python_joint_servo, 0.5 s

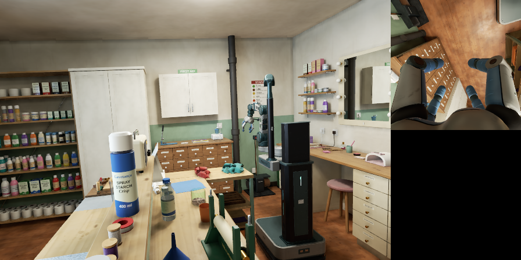R joints -44 48 -19 110 -23 68 -98, 501 163 287, 35 13 -93, -45 89 -5, 80, tips 0 -49 157, 49 0 157, 0 49 157, -49 0 157. Torso joints 587. Base. Camera -1841 1049 564, 99 -13 -10, -14 -99 -6
arm.servo_j([-0.776, 0.843, -0.328, 1.914, -0.400, 1.178, -1.718])
arm.gripper.move(0.080)
arm.move_thumb(0.000, -0.049, 0.157)
arm.move_index(0.049, 0.000, 0.157)
arm.move_middle(0.000, 0.049, 0.157)
arm.move_ring(-0.049, 0.000, 0.157)
torso.move(0.587)
base.move(0.000, 0.000, 0.000)

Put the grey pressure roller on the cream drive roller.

arm.servo_j([-0.771, 0.844, -0.332, 1.915, -0.410, 1.180, -1.715])
arm.move_index(0.050, 0.000, 0.157)
arm.move_middle(0.000, 0.050, 0.157)
arm.move_ring(-0.050, 0.000, 0.157)
base.move(0.087, 0.005, 0.113)
